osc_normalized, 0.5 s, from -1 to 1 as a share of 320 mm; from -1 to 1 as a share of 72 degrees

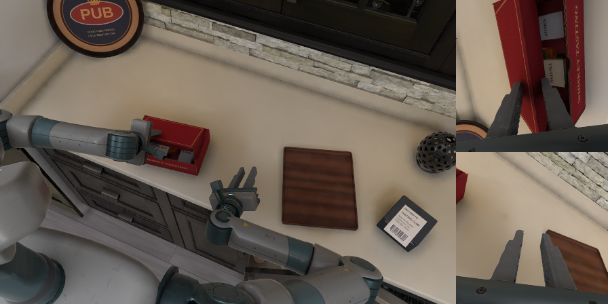R 554 -185 136, 89 -7 -44, 10 -93 35, 28. L 602 136 127, 62 2 -78, -78 -1 -62, 31. Base. Camera 14 -276 1151, 50 14 -85, 26 -96 -1

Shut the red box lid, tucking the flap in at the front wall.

[-0.054, -0.419, 0.008, -0.222, 0.096, 0.030, 0.56, -0.031, 0.002, -0.038, 0.004, 0.118, -0.002, 0.44, 0.000, 0.000, 0.000]
